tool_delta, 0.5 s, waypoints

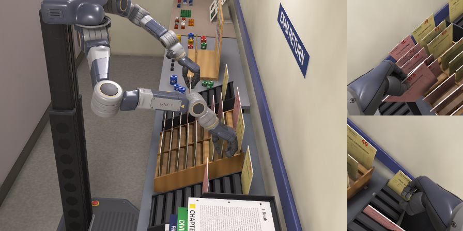R 208 929 1254, 0 100 0, 100 0 6, 14, tips 15 33 124, 21 62 126, 4 61 125, -13 62 121, -27 64 110. L 106 942 1789, 0 100 -7, -97 1 22, 0, tips 15 -40 124, 21 -54 126, 4 -52 125, -13 -48 122, -27 -50 109. Base. Camera 2014, 2 53 85, 100 -3 0

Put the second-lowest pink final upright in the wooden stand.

R489446547500500501501t500500500i500500500m500500499r500500500l500500500 L550491512501505500500t499490497i500508497m500501499r501503499l500500500 B500500500
